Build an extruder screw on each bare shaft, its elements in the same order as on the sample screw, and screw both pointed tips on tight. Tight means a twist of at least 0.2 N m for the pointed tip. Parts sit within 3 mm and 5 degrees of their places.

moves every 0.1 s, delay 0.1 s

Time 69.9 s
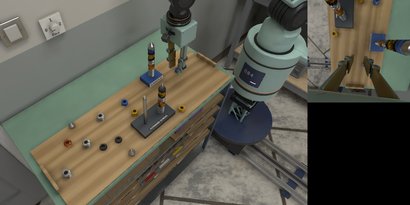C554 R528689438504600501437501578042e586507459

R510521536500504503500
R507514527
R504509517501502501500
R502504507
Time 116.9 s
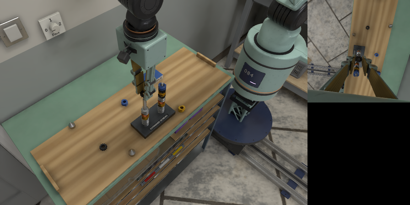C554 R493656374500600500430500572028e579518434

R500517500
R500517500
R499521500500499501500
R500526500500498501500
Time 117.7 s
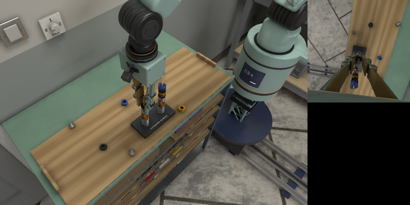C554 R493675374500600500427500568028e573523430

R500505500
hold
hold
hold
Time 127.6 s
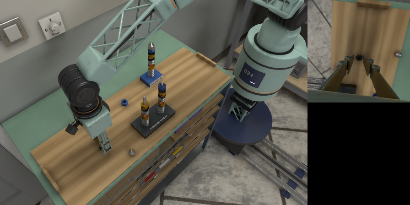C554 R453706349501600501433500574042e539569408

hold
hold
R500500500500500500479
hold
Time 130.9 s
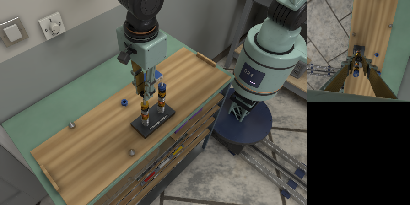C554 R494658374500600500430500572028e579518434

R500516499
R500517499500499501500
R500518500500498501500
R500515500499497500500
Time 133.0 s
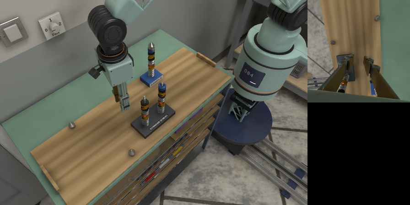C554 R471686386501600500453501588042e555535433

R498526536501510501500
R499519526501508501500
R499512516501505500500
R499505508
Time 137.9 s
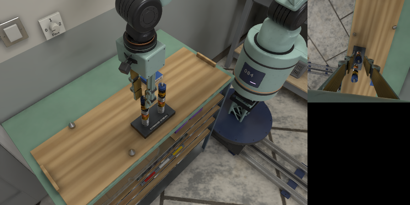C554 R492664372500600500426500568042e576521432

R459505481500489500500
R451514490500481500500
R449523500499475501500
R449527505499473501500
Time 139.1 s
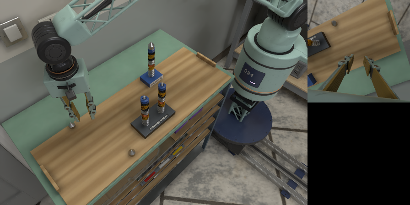C554 R433689371502600501403502474042e533566423

R460523505499479503500
R471515504499485503500
R481510502499490502500
R490505501
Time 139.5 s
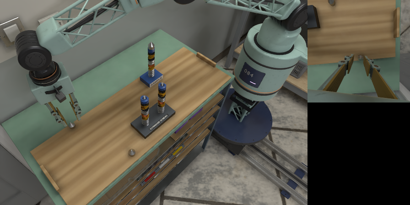C554 R419697373502600500414502449042e521585423

R496502500500499502500
hold
hold
R500507500500493501500
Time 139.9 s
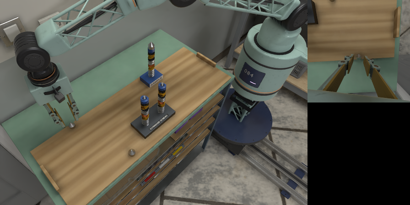C554 R417698373501600500416501446042e520588423

R501513500500486501500
R501520500500489500500
R500520500
R499517500
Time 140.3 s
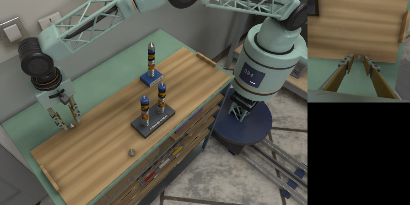C554 R417704373500600500424500436042e520588422

R500511500
R500506500
R500503500500500501475
hold
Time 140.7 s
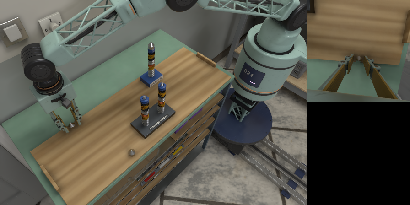C554 R417708373500600500423500436042e519591422

hold
hold
hold
hold
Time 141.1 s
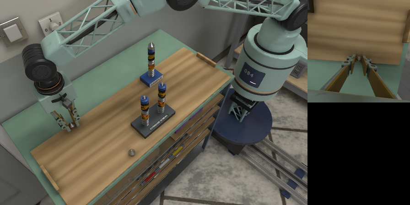C554 R417708373499600500423500436026e519590422

R500498500
R502488500
R505476501500499500500
R519465503500492499500
R533461505500483499500
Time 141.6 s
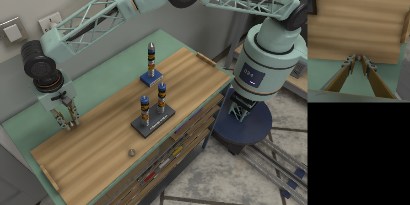C554 R418704373499600500424499435026e521587423

R542460507500478499500
R545461507501478499500
R547465508501479498500
R549466508501480497500
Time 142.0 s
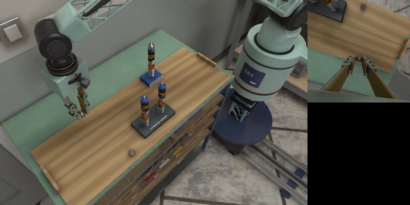C554 R434688375498600499445498416026e534561426

R550468508501480497500
R550471508501481497500
R550471508502480497500
R550471508501480498500
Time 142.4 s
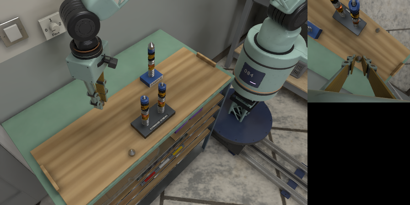C554 R455675379498600499472498404026e551540431

R551471508501480497500
R551471508501480497500
R551473508502479497500
R552476509502479497500
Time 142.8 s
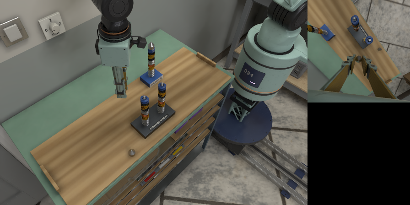C554 R476663382497600499501499400026e568524437

R549484508501481497500
R543493507501483497500
R532499505501487497500
R520501502501492498500
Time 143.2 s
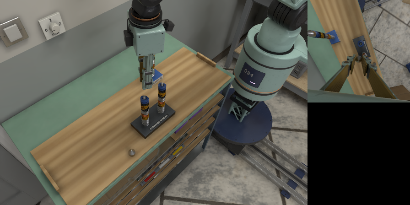C554 R497656386498600499529500404026e584512442

R509501501
R503501500
R500501500
R499501500500500499500
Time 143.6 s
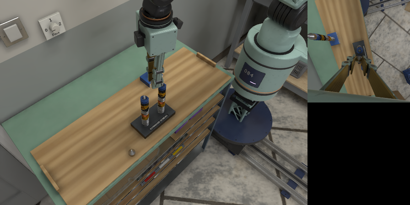C554 R502656387499600500536500407026e587510443

hold
R500500500
R502499500
R507499503
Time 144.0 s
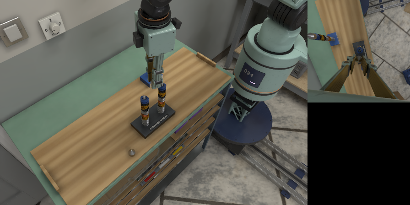C554 R502656387500600500536500407026e586511442

R513500505
R516500507
R515501506
R511503505
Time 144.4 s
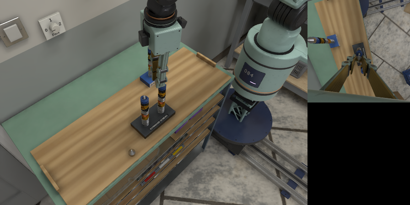C554 R507657388499600500536500407026e590509444

R506505502
R502507500
R500506500
R500506500
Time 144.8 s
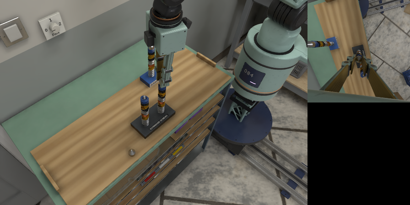C554 R510658390500600500536500407026e591508444

R500505500
hold
R500502500
hold
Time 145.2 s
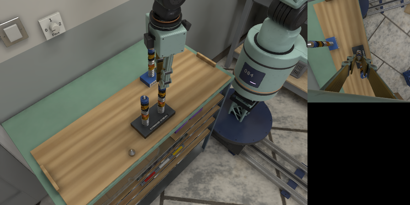C554 R510660390500600500536500407026e590509444

hold
R500502500500517500500
R500502500500534500500
R500502500500541500500
R500502500500541500500
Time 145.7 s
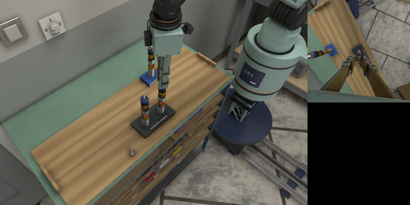C554 R510660390500600500506500400026e590509444

R500502500500541500500
R500502500500541500500
R500501500500542500500
R500501500500542500500
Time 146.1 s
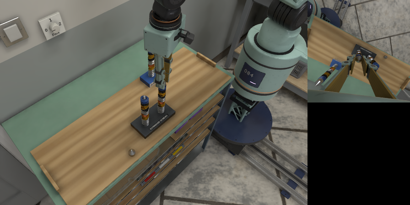C554 R510660390500600500448500415026e590509444

R500501500500541500500
R500501500500541500500
R500501500500542500500
R500501500500542500500
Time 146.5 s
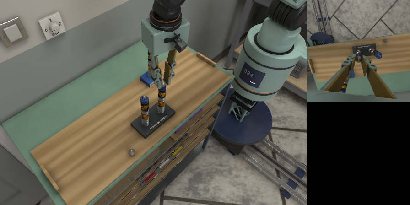C554 R510660390500600500408500460026e590508444

R500501500500542500500
R500501500500541500500
R500501500500542500500
R500501500500542500500
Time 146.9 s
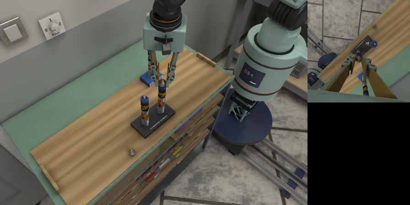C554 R510660390500600500402500520026e590508444

R500501500500541500500
R500501500500541500500
R500501500500542500500
R500501500500542500500
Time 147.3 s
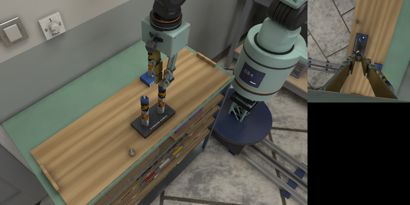C554 R510660390500600500431500572026e590508444

R500501500500542500500
R500501500500541500500
R500501500500541500500
R500501500500542500500
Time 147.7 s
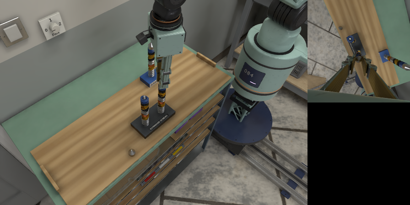C554 R510660390500600500484500599026e590508444

R500501500500542500500
R501501500500541500500
R501501500500542500500
R500501500500542499500
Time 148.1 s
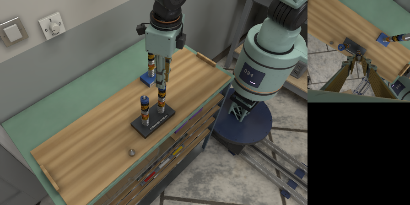C554 R510660390499600500544500590026e591508444

R500501500500541499500
R500501500500541500500
R501501500500542501500
R501501500500542500500
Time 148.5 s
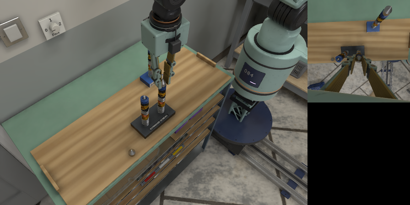C554 R510660390500600500587500548026e590509444

R500501500500542500500
R500501500500541500500
R500501500500541500500
R500501500499541500500
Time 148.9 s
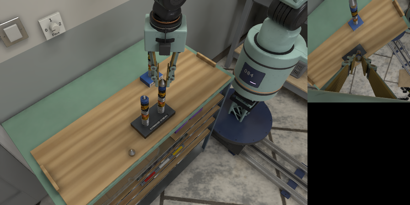C554 R510660390500600500599500489026e590509444

R500500500500541500500
R500500500500536500500
R500500500500521500500
hold
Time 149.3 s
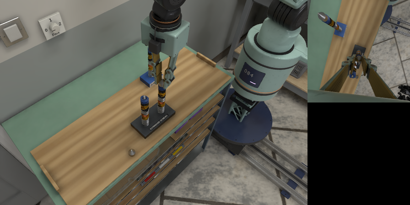C554 R510660390500600500579500439026e590509444

hold
R500501500500500500510
R500501500500500500509
hold
hold
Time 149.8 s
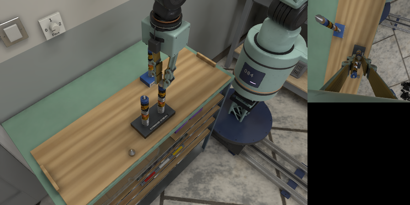C554 R510660390500600500578500437028e590508444

hold
R500500500500488500500
R500500500500471500500
R500500500500461500500
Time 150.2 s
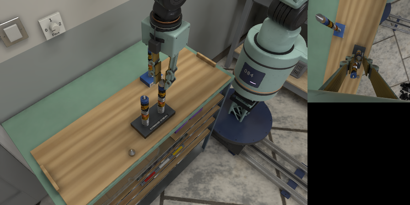C554 R510661390500600500582500443035e590508444

R500500500500459500500
R500500500500459500500
R500500500500459500500
R500500500500459500500
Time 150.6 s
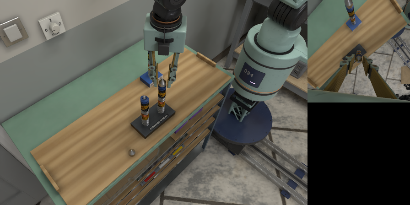C554 R510661390500600500600500498035e590508444

R500500500500459500500
R500500500500459500500
R500500500500459500500
R500500500500459500500
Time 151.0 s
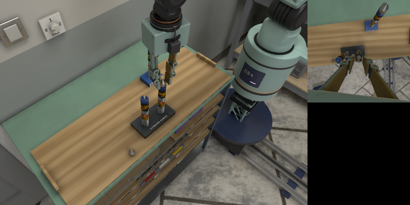C554 R510661390500600500583500555035e590508444

R500500500500459500500
R500500500500460500500
R500500500500459500500
R500500500500459500500
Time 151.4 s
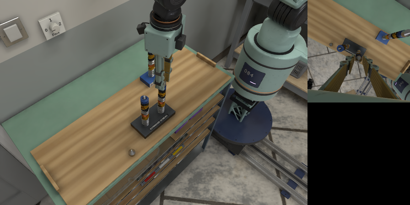C554 R510661390500600500537500593035e590508444

R500500500500459500500
R500500500500460500500
R500500500500459500500
R500500500500459500500
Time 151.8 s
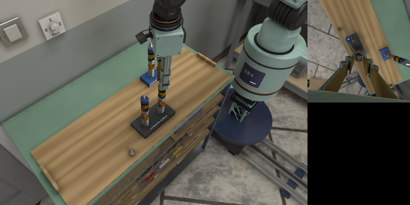C554 R510661390500600499477500597035e590508444

R500500500500459500500
R500500500500459500500
R500500500500459500500
R500500500500459500500
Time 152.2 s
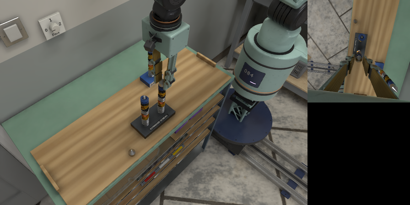C554 R510661390500600500425500566035e590509444

R500500500500459500500
R500500500500460500500
R500500500500460500500
R500500500500459500500
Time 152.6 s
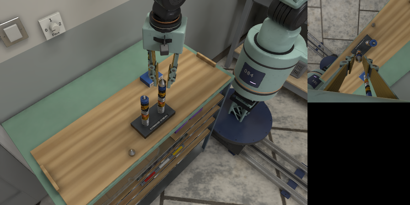C554 R510661390500600500401500512035e590509444

R500500500500459500500
R500500500500459500500
R500500500500459500500
R500500500500459500500
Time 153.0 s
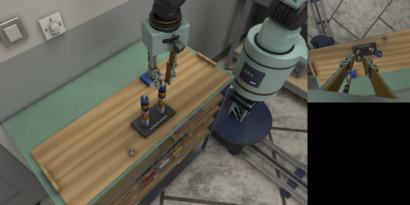C554 R510661390500600500412500453035e590509444

R500500500500459500500
R500500500500459500500
R500500500500460500500
R500500500499460500500
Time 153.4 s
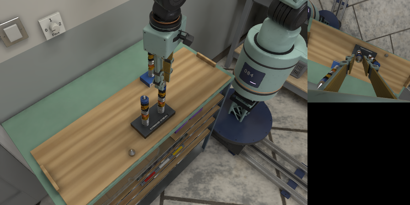C554 R510661390500600500455500410035e590509444

R500500500499459500500
R500500500500459500500
R500500500500461500483
R500500500500474500500
